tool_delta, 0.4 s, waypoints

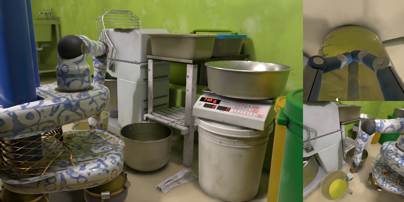R -368 645 1572, -17 91 38, -97 -21 7, 1, tips 0 -9 144, 7 -2 146, -8 4 146. Camera 769, 0 26 96, 100 -1 0

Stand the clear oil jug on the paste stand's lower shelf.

R493503487495492500520t500516490i471490478m527485478
